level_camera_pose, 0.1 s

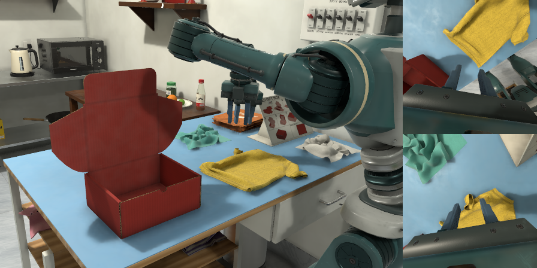R 174 428 1381, -9 99 5, 97 8 24, 45. L 126 349 1127, -1 100 0, 97 1 -24, 40. Base. Camera 570, 1 33 94, 100 -3 0
R544607595491599505597508524045 L532587532499600500597501476040 B500500500

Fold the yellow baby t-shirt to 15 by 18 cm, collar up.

R543610594490599506598509520045 L530589533499600500600501492040
